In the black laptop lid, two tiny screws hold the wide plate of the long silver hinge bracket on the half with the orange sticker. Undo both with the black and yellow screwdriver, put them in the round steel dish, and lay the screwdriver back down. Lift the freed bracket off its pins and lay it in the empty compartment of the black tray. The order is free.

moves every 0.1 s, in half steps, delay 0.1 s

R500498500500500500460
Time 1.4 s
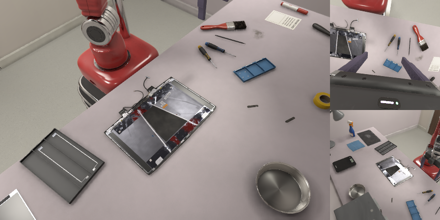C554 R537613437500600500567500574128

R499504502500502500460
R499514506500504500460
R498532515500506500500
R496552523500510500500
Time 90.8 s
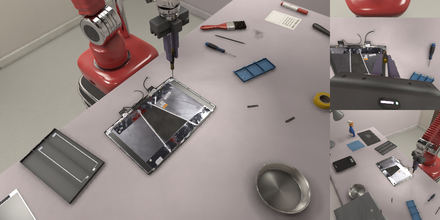C554 R500648416503600498567500574017

R501504503501406498500
R501504503501408498500
R501504503501408498500
R501504503501406498500
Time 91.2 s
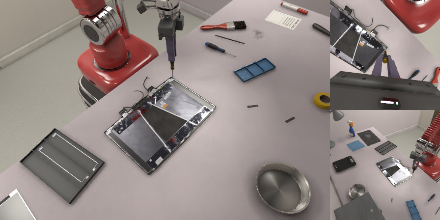C554 R500648416503600500505500600017

R501504503503406499500
R501504503502408501500
R498504503501408498500
R498504503501404498500
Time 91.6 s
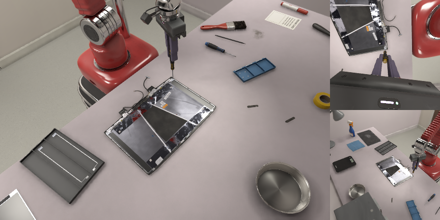C554 R500648417502600502441500580017

R498504503501404498500
R499504502502404501500
R498504503503402499500
R497504501503402499500
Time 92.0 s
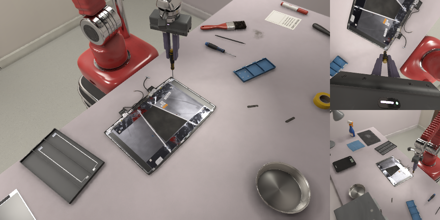C554 R500648417500600503402499522017

R496504502501400498500
R497504501500398500500
R497504501502398501500
R498504499502422501500
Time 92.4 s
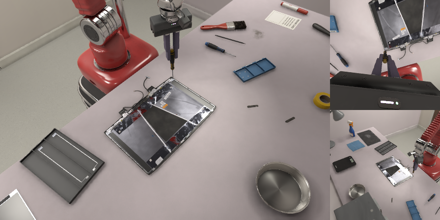C554 R499648417498600502413499450017

R499504502500462500500
R499504502
hold
hold
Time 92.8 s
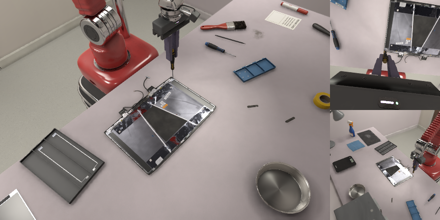C554 R499648417497600502429499430017

R499494502
R499484502500506500500
R500484500500540500500
R502490501500578500500
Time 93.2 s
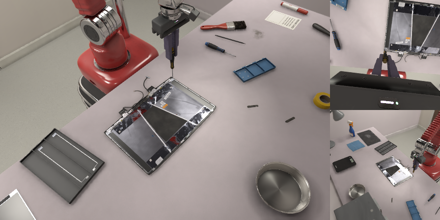C554 R499646417498600502420499439017

R502496501500596500500
R502498501500598500500
R502498501500596500500
R501498498500596500500
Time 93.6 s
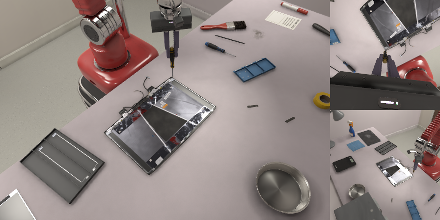C554 R500646417500600504400499507017

R501498498500596500500
R503498499500594500500
R503496499498594499500
R500496500499594502500
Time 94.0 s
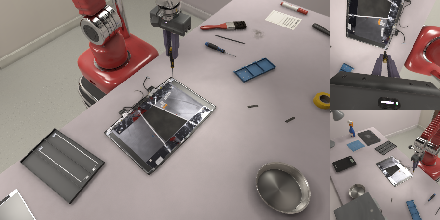C554 R500646417503600503430500571017

R500498500500592500500
R501498498500590500500
R499498497500590500500
R499498497500590500500
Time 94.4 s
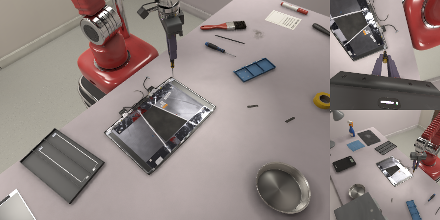C554 R500646417504600501491500600017

R500498500500592500500
R500498500500592500500
R498498499500590500500
R498498499500590500500
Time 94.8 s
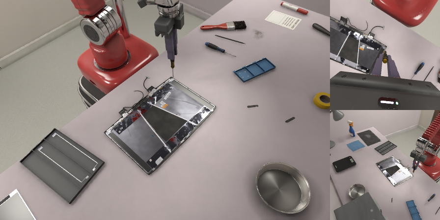C554 R500646416503600498563499578017

R498496499500592500500
R498496499500592500500
R498498499500590500500
R498498499500590500500
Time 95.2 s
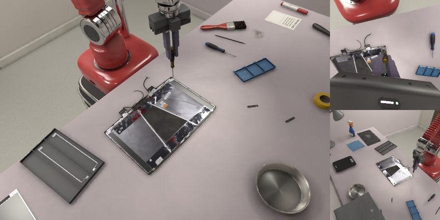C554 R500646416501600497596499529017

R498498499500590500500
R497498501500592500500
R497498501500594500500
R499498502500594500500
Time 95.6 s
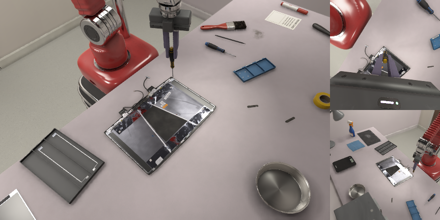C554 R499646416499600497592500461017

R499498502500594500500
R499498502499596502500
R499498502499596502500
R499500502498594499500
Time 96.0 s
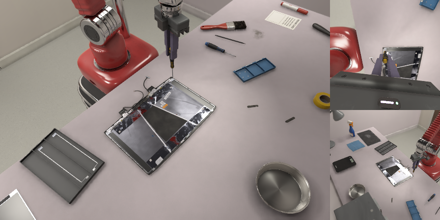C554 R499646416496600499543500410017

R499502502498596499500
R499502502498598499500
R500502500500576500500
R500504500500538500500
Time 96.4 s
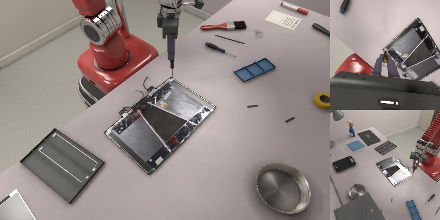C554 R499647417496600501478500402017

R500504500
R499504502
R500502500
hold
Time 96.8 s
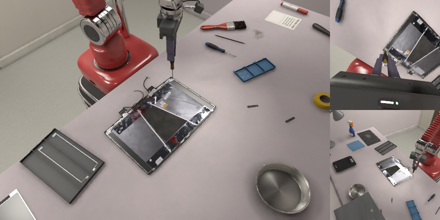C554 R499648417496600501474500404017

hold
hold
hold
hold
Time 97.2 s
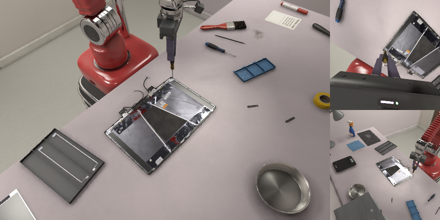C554 R499648417496600501474500404017

R502502501
R500504500500492500500
R500504500500458500500
R501504498501422498500
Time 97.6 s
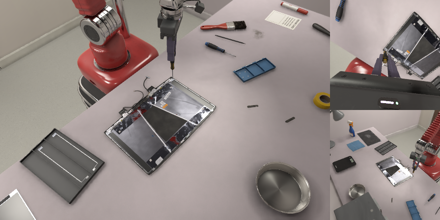C554 R499648417496600500486500401017

R501504498501404498500
R501502498500400500500
R501500498500400500500
R501500498500402500500
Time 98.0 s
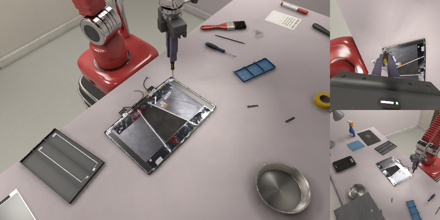C554 R499648416497600497563500423017

R501500498500404500500
R501500498500404500500
R500500500500406500500
R500498500500408500500
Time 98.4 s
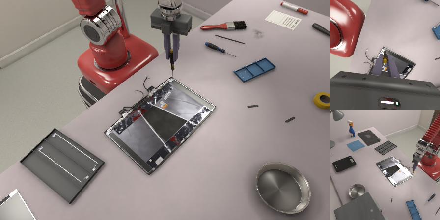C554 R499648416499600496597500474017

R502500501500408500500
R503500499502408501500
R502500501502408501500
R502500501500410500500
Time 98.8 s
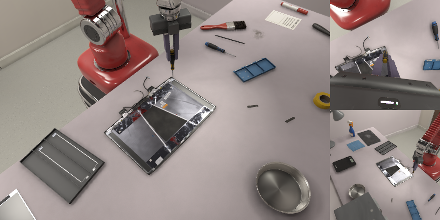C554 R500648416501600497591500542017

R502498501501410498500
R502498501501408498500
R501500503500408500500
R501500503500410500500
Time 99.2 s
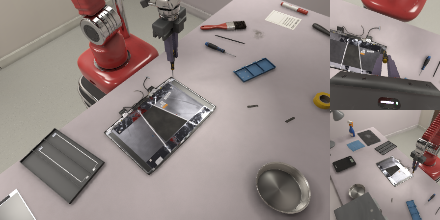C554 R500648416503600499536500593017

R501500503500410500500
R501498503501410498500
R501498503501408498500
R501500503502408501500
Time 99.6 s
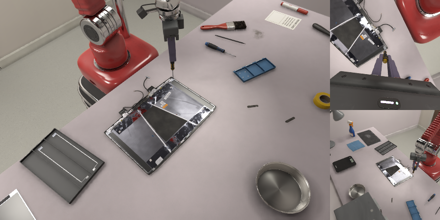C554 R500648417503600501477500597017

R499500502502410501500
R499500502501408498500
R498500503501406498500
R499498502500406500500
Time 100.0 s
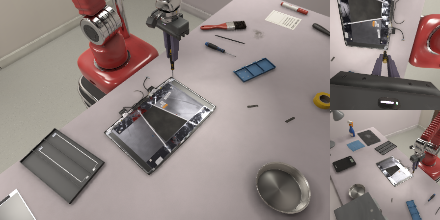C554 R500648417502600503420500560017

R499498502502406501500
R497500501503404499500
R497500501501402498500
R497500501500402500500
